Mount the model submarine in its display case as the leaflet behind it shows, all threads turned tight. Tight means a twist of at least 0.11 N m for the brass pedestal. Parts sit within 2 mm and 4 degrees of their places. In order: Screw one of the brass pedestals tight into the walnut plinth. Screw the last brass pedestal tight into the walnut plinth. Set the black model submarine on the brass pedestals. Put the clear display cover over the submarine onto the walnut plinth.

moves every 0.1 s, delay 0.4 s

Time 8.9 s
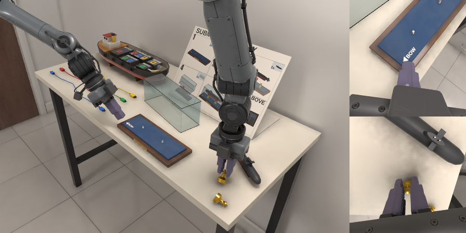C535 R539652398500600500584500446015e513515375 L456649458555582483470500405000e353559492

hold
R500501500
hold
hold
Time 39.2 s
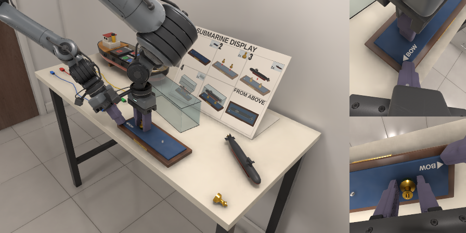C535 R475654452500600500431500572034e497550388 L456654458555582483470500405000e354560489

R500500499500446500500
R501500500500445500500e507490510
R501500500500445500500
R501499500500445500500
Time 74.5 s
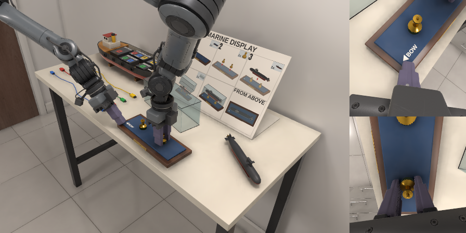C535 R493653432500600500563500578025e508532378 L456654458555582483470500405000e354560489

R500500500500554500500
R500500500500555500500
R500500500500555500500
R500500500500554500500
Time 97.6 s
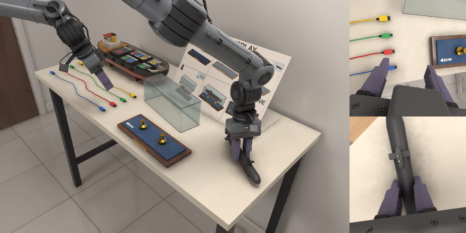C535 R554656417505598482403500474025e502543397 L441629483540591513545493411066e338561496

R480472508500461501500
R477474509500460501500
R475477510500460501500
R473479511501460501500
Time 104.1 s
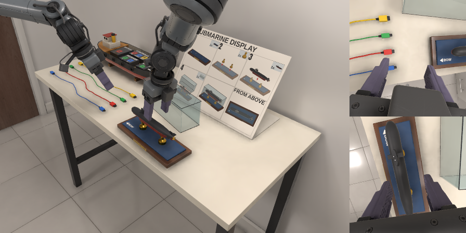C535 R488632444486598517576500565065e510524371 L441629482540591513545492411066e338561496

R512506548506503504500
R510508540505503504500
R506508528504502503500
R504506516
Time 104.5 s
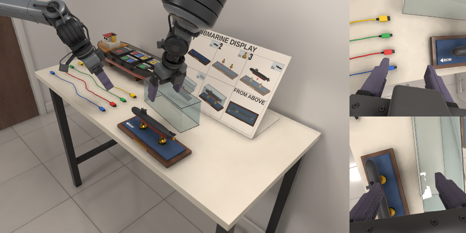C535 R494627466480594527580500561094e509530380 L441629483540591513545493411066e338561496

R502503505501501500500
hold
hold
R500500500
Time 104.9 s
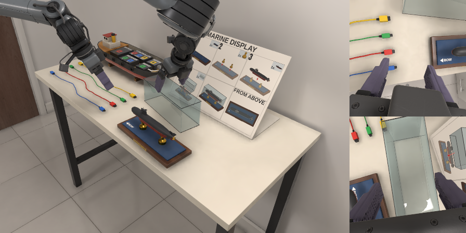C535 R498630484476591534582500557094e506537392 L441629483540591513545493411066e338561496

R500502501
R499506501
R498510502
R498514503
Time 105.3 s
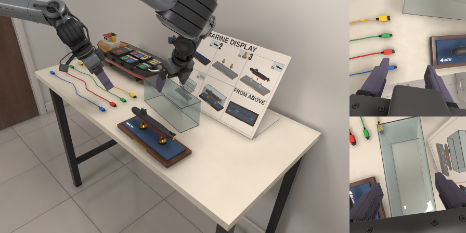C535 R498631485476590535582500557094e506538393 L441629482540591513545492411066e338561496

R498514504
R499511502
R499506501
R500503500
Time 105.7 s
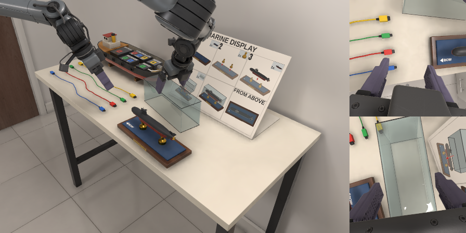C535 R498633485476590535582500557094e505539394 L441629483540591513545492411066e338561496

R500501500
hold
R500500500500500500483
hold
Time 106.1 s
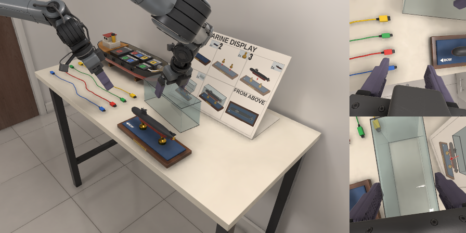C535 R497638487476590535582500557094e503541396 L441629483540591513545493411066e338561496

hold
hold
hold
hold
hold
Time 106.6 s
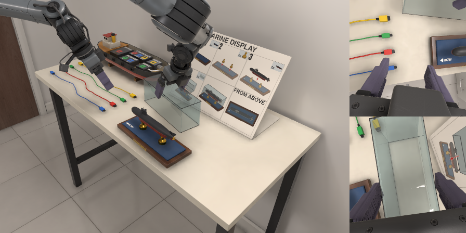C535 R497638487476590535582500557094e503542397 L441629483540591513545492411066e338561496

hold
R500495500
R500488499
R499477497500499500500
R498468493500498500500
R496460487500498500500
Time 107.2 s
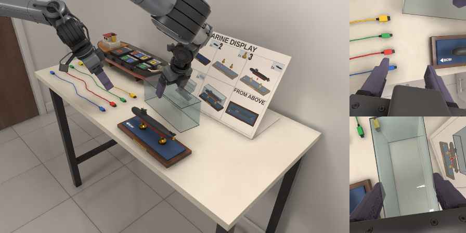C535 R497638486476590535582500557086e503542397 L441629483540591513545492411066e338561496

R494459480500497500500
R491462473500497500500
R489466468500497501500
R488471464500497501500
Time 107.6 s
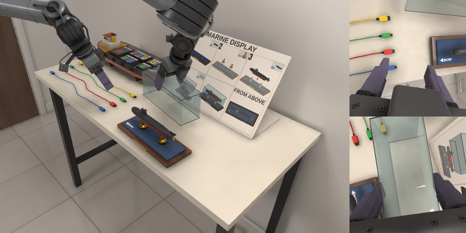C535 R496627484476591535582500558086e506537393 L441629483540591513545492411066e338561496

R487476461500497501500
R486482458500497500500
R486487457500497500500
R486494460500497501500
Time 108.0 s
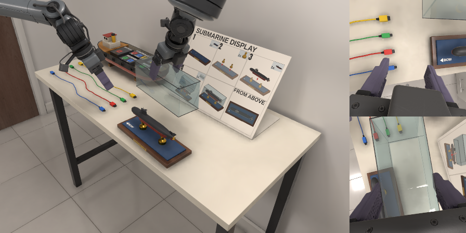C535 R492611472474591534579500561086e511526380 L441629483540591513545492411066e338561496

R488500465
R491504475500498500500
R495504484
R498502493
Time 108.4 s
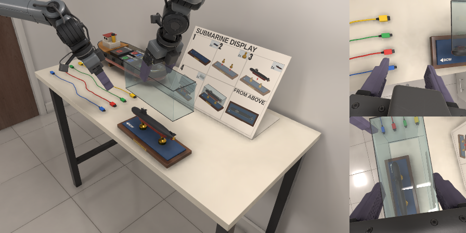C535 R486604453472590533576500565086e512509366 L441629482540591513545492411066e338561496

hold
hold
hold
hold
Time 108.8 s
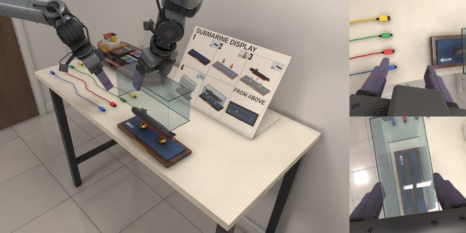C535 R482606443472590532575500566086e511499361 L441629483540591513545492411066e338561496

R501506500
R501514500
R500524500
R500532500
R500536500
R500535500
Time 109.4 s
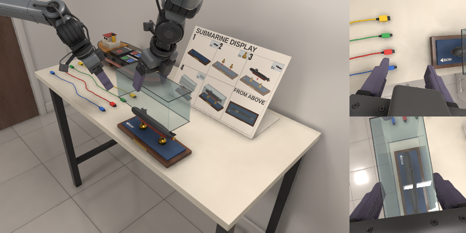C535 R483607443472590532575500566086e511500361 L441629483540591513545492411066e338561496

R500532499
R501526499
R501518500
R501511500
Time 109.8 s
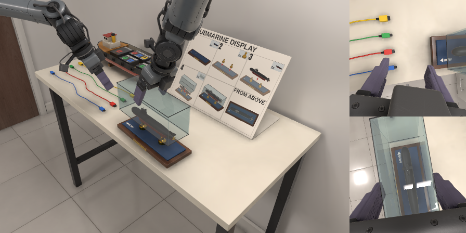C535 R482620444471590532575500566086e511510363 L441629483540591513545493411066e338561496

R501506500
R500503500
hold
hold
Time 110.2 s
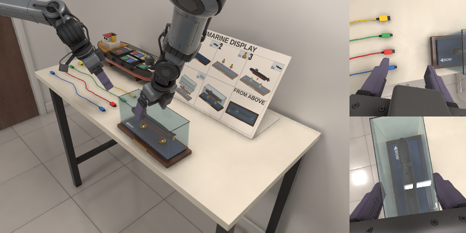C535 R482632443471590532575500566086e509520365 L441629483540591513545493411066e338561496

hold
R500499500
hold
hold
